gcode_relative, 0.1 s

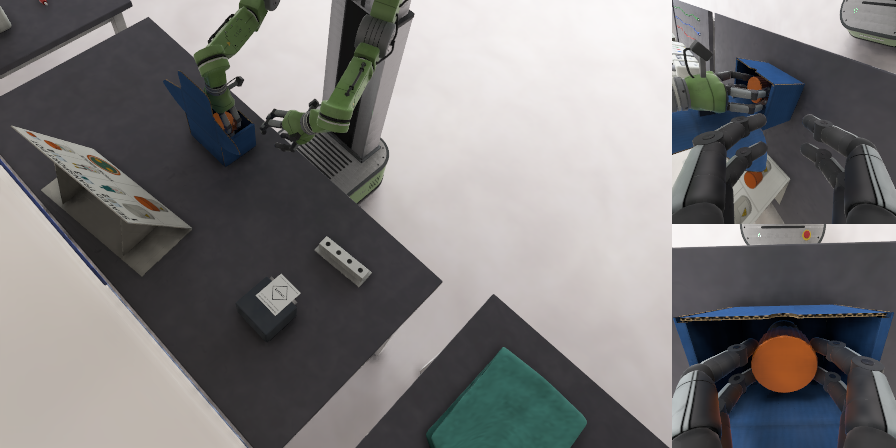R 529 0 87, 0 0 -100, -1 100 0, 57, tips 19 -36 146, 18 37 147, -18 38 147, -18 -37 146. L 484 191 182, 23 -65 -73, -29 67 -69, 40, tips 19 28 147, 18 -28 147, -18 -27 146, -18 28 146. Base. Camera 1060 875 1372, -38 -27 -89, -71 70 9

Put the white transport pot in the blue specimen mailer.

T1 G91 G1 X0.0 Y0.0 Z0.0 A0.0 B0.0 C0.0 S58.7
T1 M100 (thumb) 0.1 -1.2 0.1
T1 M100 (index) 0.0 1.3 0.0
T1 M100 (middle) 0.0 1.3 0.0
T1 M100 (ring) 0.0 -1.3 0.0
T2 G91 G1 X5.6 Y-2.0 Z8.2 A2.7 B-3.0 C-3.9 S39.6
